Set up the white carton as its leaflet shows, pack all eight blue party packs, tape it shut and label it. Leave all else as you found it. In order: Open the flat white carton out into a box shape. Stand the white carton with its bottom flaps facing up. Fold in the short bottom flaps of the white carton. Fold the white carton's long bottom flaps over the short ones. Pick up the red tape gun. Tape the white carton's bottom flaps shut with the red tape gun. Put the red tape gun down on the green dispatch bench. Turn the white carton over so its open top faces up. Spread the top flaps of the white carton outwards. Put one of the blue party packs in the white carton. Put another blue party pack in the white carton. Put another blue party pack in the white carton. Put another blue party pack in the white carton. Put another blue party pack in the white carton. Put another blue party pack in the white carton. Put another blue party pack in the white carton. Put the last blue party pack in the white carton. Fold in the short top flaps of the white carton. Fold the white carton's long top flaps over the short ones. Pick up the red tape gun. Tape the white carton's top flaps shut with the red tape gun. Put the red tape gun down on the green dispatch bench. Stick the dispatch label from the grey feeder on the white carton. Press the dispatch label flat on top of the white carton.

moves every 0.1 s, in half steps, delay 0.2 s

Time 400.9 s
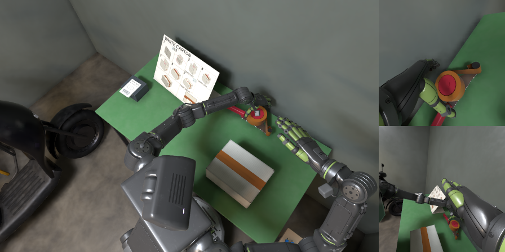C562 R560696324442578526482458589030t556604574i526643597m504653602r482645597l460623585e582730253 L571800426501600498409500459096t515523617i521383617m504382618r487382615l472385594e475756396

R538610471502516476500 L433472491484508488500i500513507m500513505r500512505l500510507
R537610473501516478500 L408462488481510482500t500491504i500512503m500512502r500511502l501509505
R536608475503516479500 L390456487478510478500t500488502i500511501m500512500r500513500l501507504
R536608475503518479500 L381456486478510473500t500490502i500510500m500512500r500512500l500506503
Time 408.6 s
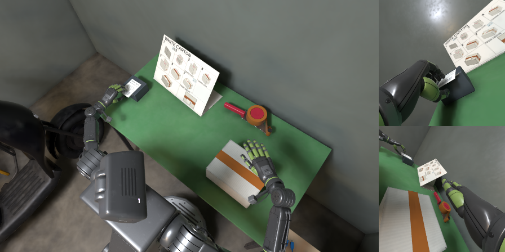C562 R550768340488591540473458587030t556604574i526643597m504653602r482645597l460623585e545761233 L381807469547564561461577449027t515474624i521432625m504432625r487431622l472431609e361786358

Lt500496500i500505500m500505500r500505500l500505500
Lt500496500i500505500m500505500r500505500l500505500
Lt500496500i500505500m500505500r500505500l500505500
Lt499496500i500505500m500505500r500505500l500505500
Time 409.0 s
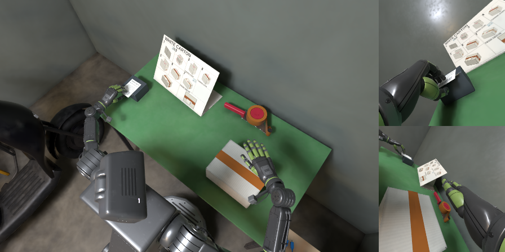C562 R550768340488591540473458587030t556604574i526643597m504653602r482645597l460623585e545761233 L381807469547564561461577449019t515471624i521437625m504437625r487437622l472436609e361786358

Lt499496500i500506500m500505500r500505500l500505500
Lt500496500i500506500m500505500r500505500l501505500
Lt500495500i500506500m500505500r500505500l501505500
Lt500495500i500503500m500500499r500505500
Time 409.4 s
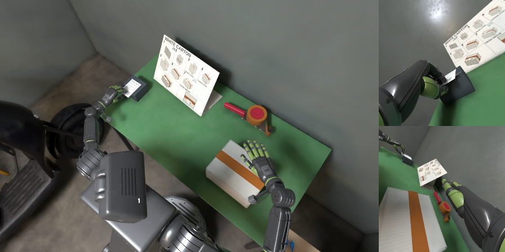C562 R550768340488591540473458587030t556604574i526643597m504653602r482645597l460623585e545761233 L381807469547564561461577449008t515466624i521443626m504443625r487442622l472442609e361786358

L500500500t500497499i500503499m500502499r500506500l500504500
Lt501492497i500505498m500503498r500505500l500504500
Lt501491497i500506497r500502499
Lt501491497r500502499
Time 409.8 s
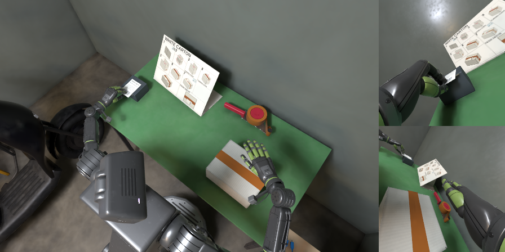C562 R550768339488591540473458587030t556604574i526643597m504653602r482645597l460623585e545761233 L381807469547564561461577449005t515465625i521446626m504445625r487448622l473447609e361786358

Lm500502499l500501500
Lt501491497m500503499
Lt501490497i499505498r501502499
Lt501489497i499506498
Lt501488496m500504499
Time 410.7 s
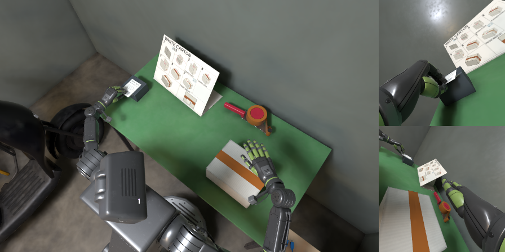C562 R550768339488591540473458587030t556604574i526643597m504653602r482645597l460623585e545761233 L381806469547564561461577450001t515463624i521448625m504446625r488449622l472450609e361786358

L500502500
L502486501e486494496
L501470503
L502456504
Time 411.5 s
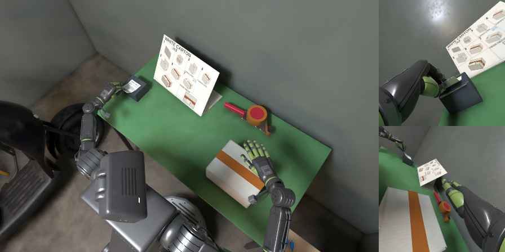C562 R550768340488591540473458587030t556604574i526643597m504653602r482645597l460623585e545761233 L382795471547564561461577449000t515459623i521448625m504447625r488452621l472450609e356783357

L508418510e463466511
L507430508
L504446505
L502470501
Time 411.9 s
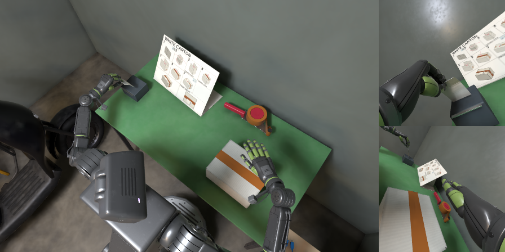C562 R550768340488591540473458587030t556604574i526643597m504653602r482645597l460623585e545761233 L384778473547564560461577449000t515459624i522449625m505448625r488452621l472450609e348776359

L500488500
hold
hold
hold
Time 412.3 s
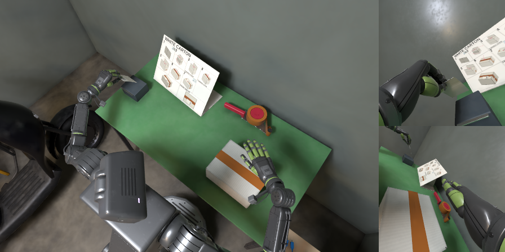C562 R550768340488591540473458587030t556604574i526643597m504653602r482645597l460623585e545761233 L384774473547564560461577449000t515459624i522449625m505448625r488452621l472450609e347775360

hold
L499498497
L498498496
hold
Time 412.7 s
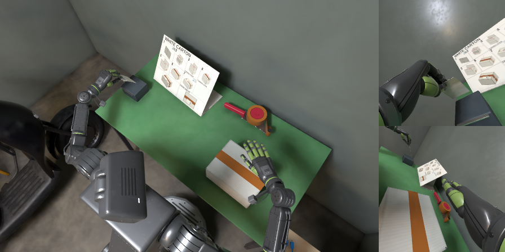C562 R550768340488591540473458587030t556604574i526643597m504653602r482645597l460623585e545761233 L384775473547564561461577449000t515459624i522449625m505448625r488452621l472450609e347775360

hold
hold
R515510490500492500500 L518496485500506500500
R534524481500484500500 L541494469500512500500
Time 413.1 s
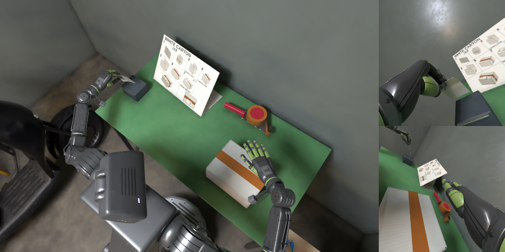C562 R550768340488591540473458587030t556604574i526643597m504653602r482645597l460623585e545761233 L384775473547564561461577449000t515459624i522449625m505448625r488452621l472450609e347775360

R555538470500474500500 L566492451500518500500
R569548461498466499500 L583490437501524498500e496508479
R579556456498462499500 L594490430501528498500e497506482
R582560455498460499500 L598490428499530497500t502492497m500505496e501508487
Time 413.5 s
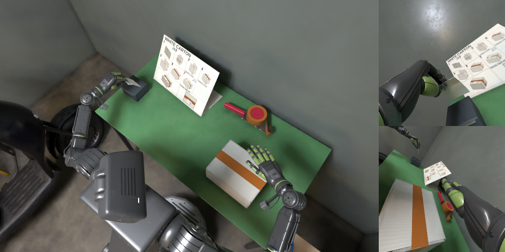C562 R560776334480591537457458580030t556604574i526643597m504653602r482645597l460623585e546763237 L397773463554564554455577455000t515459624i522449625m505448625r488452621l472450609e347776356

R578558458500460500500 L598490428499530497500e505508491
R569550461498464499500 L598490428499530497500e506508497
R552538470499474497500 L598490428501530498500e508506502
R535524479499482497500 L599490426501530498500
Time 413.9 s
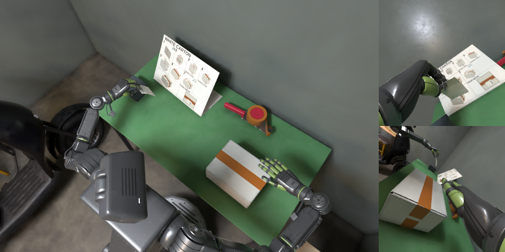C562 R574787326470590532439456566030t556604574i526643597m504653602r482645597l460623585e549762248 L416772450564564543448577464000t515459623i522449625m504448624r488452621l472450609e347777354

R517512487497490498500 L597488425499530497500
L596488426499530497500
L598490428501530498500e523504528
L598490428501530498500e527502532
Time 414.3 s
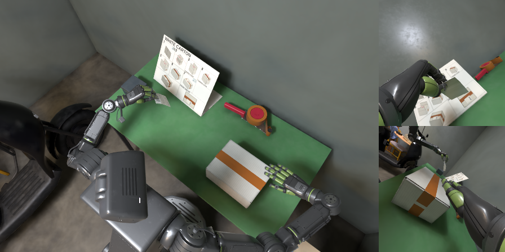C562 R580792322467590528431457558030t556604574i526643597m504653602r482645597l460623585e553758259 L438770433573563528442578476000t515460623i522449625m504448624r488452621l472450609e349779356

R500498500 L597490429499530497500e535506535
L598490428499530497500
L599490426499530497500
L598490428501530498500
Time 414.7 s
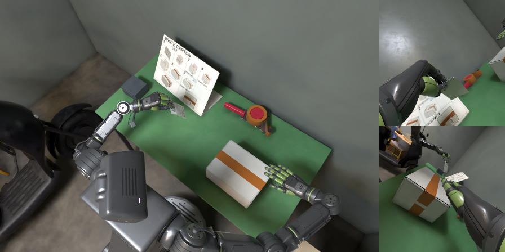C562 R580792322467591527431458559030t556604574i526643597m504653602r482645597l460623585e553758259 L460769418578562511439579490000t515460623i522449625m504448624r488452621l472450609e355780362

L600490429501530498500
L600490429501530498500
L600490429499530497500
L600490429499530497500
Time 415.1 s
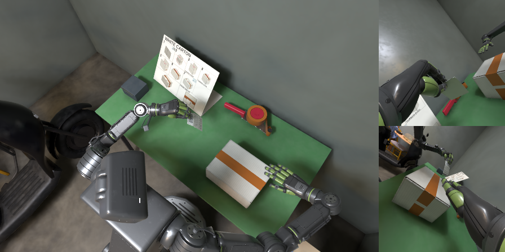C562 R580792322468591527431458559030t556604574i526643597m504653602r482645597l460623585e553758259 L482767401579561493439579504000t515460623i522449625m504448624r488452621l472450609e368783370

L600490429501528498500
L598488428501528498500
L598490428500530500500
L600490429498530499500t501493498i498509496m500504498
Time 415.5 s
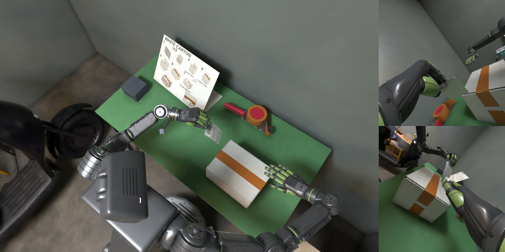C562 R581792322467591527431458559030t556604574i526643597m504653602r482645597l460623585e553758259 L504765385576560476442580517000t515460623i522449625m504448624r488452621l472450609e388785375

L600490429499530497500e609474508
L598490428501528498500e604462512
L591490435501526498500e602460499
L582490439501524498500e601462485
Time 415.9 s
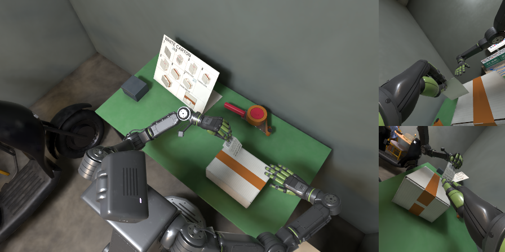C562 R581792322467591527431458559030t556604574i526643597m504653602r482645597l460623585e553758259 L526764369569560459448580529000t515460623i520449625m504448624r488452621l472450609e412782377

L563490451501518498500
L542494467501512498500
L521496484
hold
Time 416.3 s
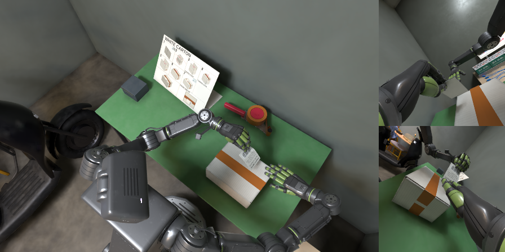C562 R581792322467591527431458559030t556604574i526643597m504653602r482645597l460623585e553758258 L543762357562559449454580538000t515460624i520449625m504448624r488452621l472450609e432774375

L495496501500500500500
hold
L497498501
hold
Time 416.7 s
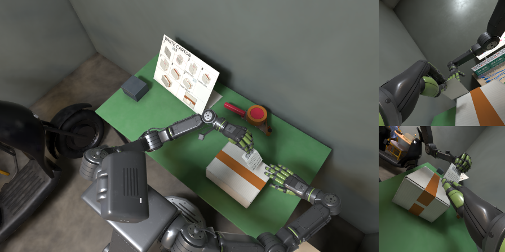C562 R581792322468591527431458559030t556604574i526643597m504653602r482645597l460623585e553758258 L544762356561559448455580539000t515460624i520449625m504448624r488452621l472450609e436772374

hold
hold
R494496499 L495496501
R491494499
hold
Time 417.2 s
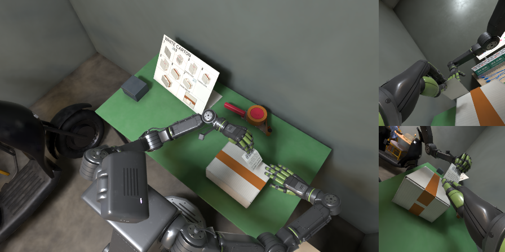C562 R581792322467591527431458559030t556604574i526643597m504653602r482645597l460623585e553758258 L544762356561559448455580539000t515460624i520449625m504448624r488452621l472450609e436772374

hold
hold
L488518505
L482540508
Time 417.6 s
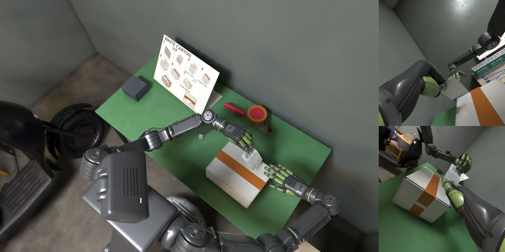C562 R580791322468591527431458559030t556604574i526643597m504653602r482645597l460623585e553758258 L544762356561559448455580539000t515460624i520449625m504448624r488452621l472450609e436772374

L477556512
R495498501 L477558512
R483508509 L480558511
R468520519 L482556510
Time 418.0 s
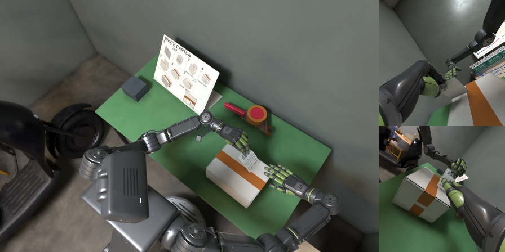C562 R580791322467591527431458559030t556604574i526643597m504653602r482645597l460623585e553758258 L541771358561559448455581539000t515460624i520449625m504448624r488452621l472450609e433775373

R457528530 L485548510
R452532535 L486540508
R457532530 L490534506
R466530522 L491530504
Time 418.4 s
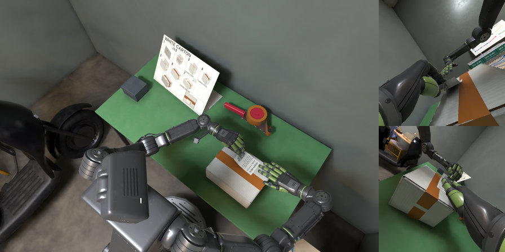C562 R574796327468591527431458559030t556604574i526643597m504653602r482645597l460623585e551762257 L538783360561559448455581538000t515460624i520449625m504448624r488452621l472450609e431779370

R475530515 L495516501
R482532510 L497506501
R492528507 Lt501490497i500509496m500504499r500502499l500501500
R495526501
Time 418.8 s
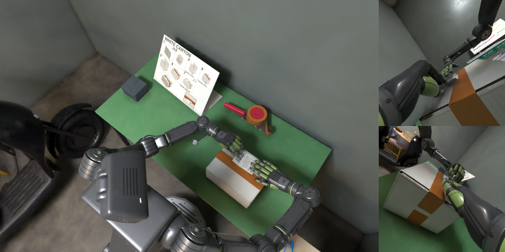C562 R567804331468591527431458559030t556604574i526643597m504653602r482645597l460623585e547767258 L537788361562559448455581539000t515461624i520450625m504449624r488451621l472450609e430780369

R498524499
R499524497i501501499 L497496498t501492497i499507497m500502499
R497520498t501500500 L497494498t500497499i499502499m500500499r500501500
Ri501499501m500497504r500497504 L498490499t500501500i500499500m500499500r500499500l500498500
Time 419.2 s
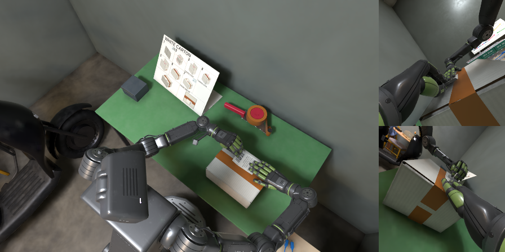C562 R567809332467590528431456558032t556604574i526645595m504656599r482647595l460623585e546769259 L537788361562559448455581539000t515461624i521450625m504449624r487452621l472451609e430780369

Rt501499502 Lt501503500i500496500m500496500r500496500l500496500
Rt499499503i500498502m500496505r500496505 L497494501t501505500i500494500m500494500r500496500l500495500
Ri500497503m500495506r500495506l499498502 Lt501509500i500489501m500490501r500487501l499488500
Rt500498503i500496505 L496496502t502509500m500492501r500489500l500488500e498496508
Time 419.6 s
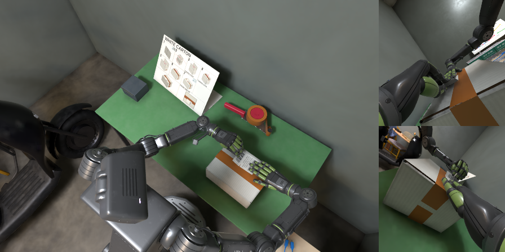C562 R567809332466589529432455558032t556605572i527646593m504656598r482648594l460624584e546769260 L537787361561559448455580539001t514464624i521448625m504447624r487450621l472449609e430780369

Rt500498504i501495505m500494507r500494506l500498503 L488496509i500493500m500494501
Rm500494507r501494506 L481496517t502506500i500497500r500496500l501494500
Rt499498504i500495505m500493508 L475498523t502505500
Rt500498503l500499501 L470496527t501506500
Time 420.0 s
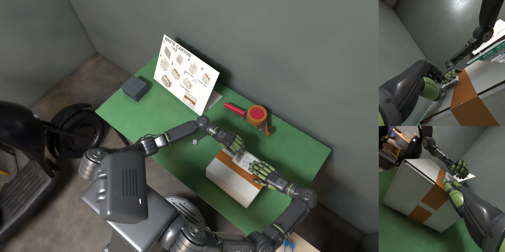C562 R567809332466589530432455557031t556604573i527645595m505656599r482647595l460623585e546769260 L536787361561559448455581539017t515470624i521438625m504438625r487438621l472437609e430779370

Rt500498503m500493508l500498502 L466494534
Rm499492508 L462492538
Ri500495505m499492509r500494506l500499501 L462494533500500500500
Ri500495506m499492509r500494507l500499501 L472496523t500502501
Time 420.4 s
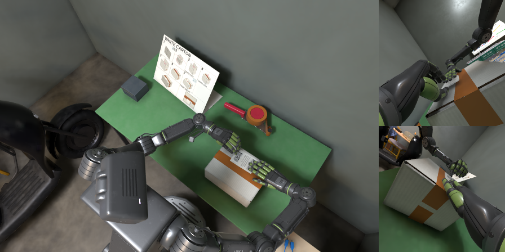C562 R566809333466590529431456558031t554604574i527645595m505655600r483646595l460623585e546769261 L531786366562559448455581538021t516473624i521437625m504437625r487437622l473434609e427780371

Rt502498502m499492509r500494507l500498501 L484498512t500500501
Rr500495506 L495498504t499498501
Ri500495506r500494507l500499501 Lt499496500
Rt503498502l500498502
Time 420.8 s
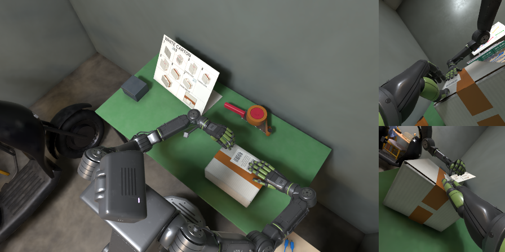C562 R566809333466589530432455557030t554604575i527644596m505654601r483645596l460622586e546769261 L526786370562559448455581538023t516475624i521437625m504437625r487437622l473434609e422781374

Rm499492508 Lt500496500
Lt500497500
Rm499491508r500494507l500498502 L502500497
Rt503498501m499491509
Ri499495506r500494506 L502500497
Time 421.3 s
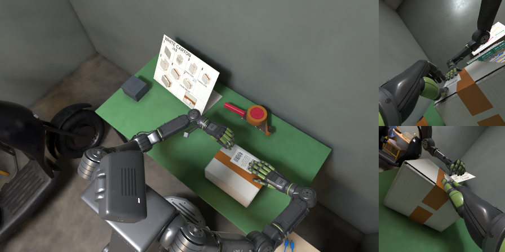C562 R566809333466589530432454557030t555604575i527644596m505654601r482645597l460621586e546769261 L526786370562559448455581538018t515470625i521437625m504437625r487437622l473434609e422780374

Rm499491510r500493507
Rm499491509l501499502
Rr500494506
R502510492t504498500m499491509 L496492502
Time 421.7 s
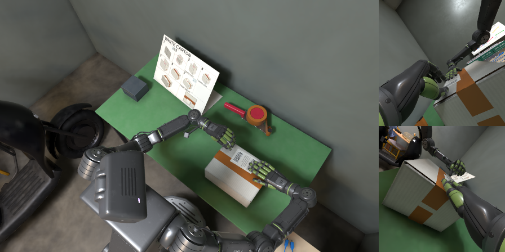C562 R566809333466589530432454557030t555604575i527644597m505654601r482645597l460621586e546769261 L526786370562559448455581538017t515469625i521437625m504437625r487437622l473434609e423780374

R504490498493498496500r500494506l500501500 L485478510500498500500
R498474503494496494500l500501499 L474458517500496500500
R485472514t499501499i500495504 L471436518500496500500
R473480519t498502499i500502498m499495504r500501499l500501499 L473424514e476484530
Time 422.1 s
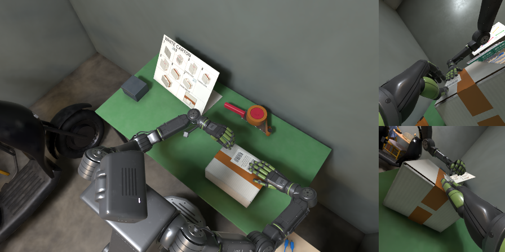C562 R567808333465589529431455557029t557602575i527642599m504652604r482643599l461621587e546768261 L525784371562559448455581538017t515469625i521437625m504437625r487437622l473434609e421781374

R474498517498500499500t497502499i501504495m500503498r500505495 L480432511
R482516510t498501500i500505494m501507493 L489454507
R493530505m501508492r500504496l500501499 L496478502
R497530501m501502498l499501498 L498494499
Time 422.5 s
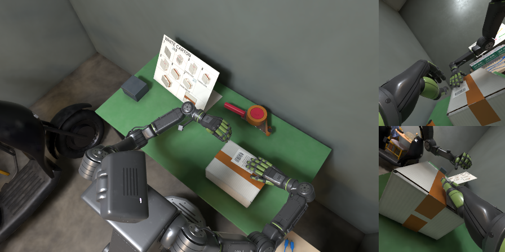C562 R563805336467591527430458557025t557604574i527641600m503645610r482641601l460623585e546769260 L521771374563559449454580538017t515469625i521437625m504437625r487437622l473434609e416778380

R498518499i500500501m500501499
R496504500i500499502
R496486500l500500499
R491472504m500498502
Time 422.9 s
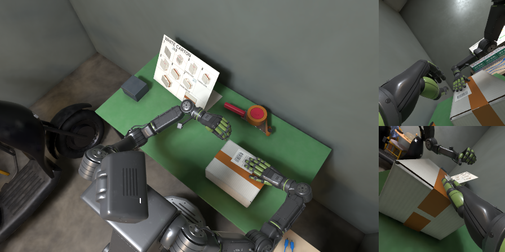C562 R563809337466590528430456556031t555604574i527645595m504655600r483647596l460623585e545770262 L520768374562559449454581538017t515469625i521437625m504437625r487437622l473434609e416777380

R480468514i500499501r500499501
R473478519e501498498
R475500515
R483518509
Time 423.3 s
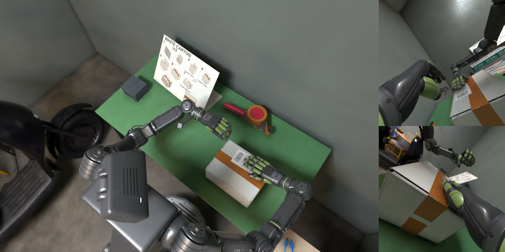C562 R561805338467590527430457557030t555604574i527644597m504653602r482645597l460621587e545770261 L520768375562559449454581538017t515469625i521437625m504437625r487437622l473434609e416778380

R491530504
R496528502
R497516501l500502498
R497504498
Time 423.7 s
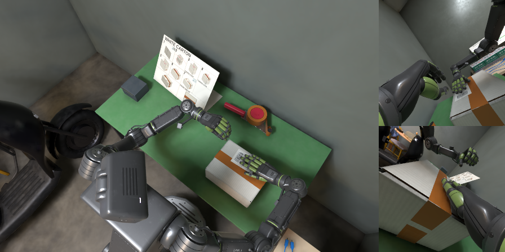C562 R558808341467591527430457557030t555604574i527644597m504654601r483645597l460621587e544771261 L520768375563559449454581538017t515469625i521437625m504437625r487437622l473434609e416778380

R498486499m500498503l499501499
R493472505i500498503r500498502l499501499
R479468516l499502498
R470478520i500499500
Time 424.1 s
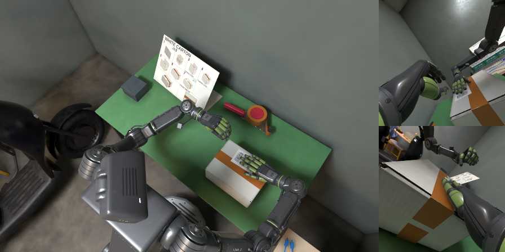C562 R558808341466590527430456557030t555604574i527644596m504654601r483646596l460623585e544771262 L520768375562559449454581538017t515469625i521437625m504437625r487437622l473434609e416777380

R472498516i500501499m500500499r500501500
R482516510i500501499l500499501
R490530506l501498502
R496530502i500500499r500500499
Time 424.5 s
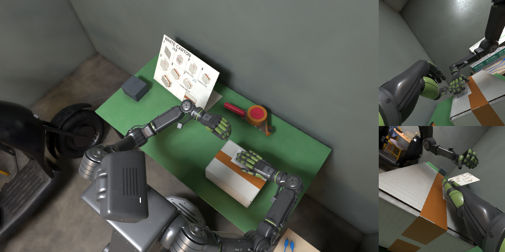C562 R553805344467591526430458557029t555604574i527643597m504653603r483645598l459625583e543772262 L520768375563559449454581538017t515469625i521437625m504437625r487437622l473434609e416778380

R498518499
R497502498i500499501r499499501
R497480498
R500458496i500498502m500500501r500499501
